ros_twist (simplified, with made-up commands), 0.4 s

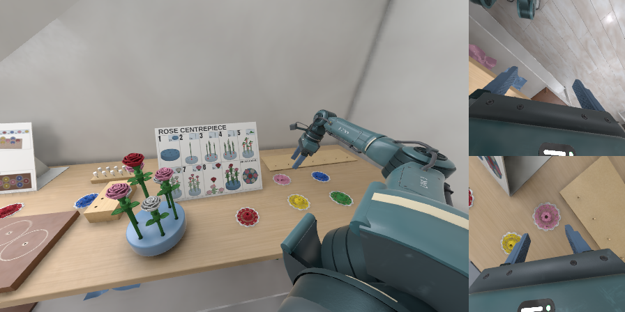R 348 -662 110, 29 18 -94, 54 -84 0, 70. L 338 331 189, 0 0 -100, 0 100 0, 110. Base. Head -43 30. Camera 96 -62 477, 64 -59 -50, -68 -73 0

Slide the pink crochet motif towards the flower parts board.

right_twist: {linear: {x: -0.049, y: -0.030, z: -0.002}, angular: {x: 0.00, y: 0.00, z: 0.00}}
right_gripper: {position: 0.070}
left_twist: {linear: {x: 0.000, y: 0.000, z: 0.000}, angular: {x: 0.00, y: 0.00, z: 0.00}}
left_gripper: {position: 0.110}
cmd_vel: {linear: {x: 0.000, y: 0.000}, angular: {z: 0.000}}
head: {pan: 0.00, tilt: 0.00}
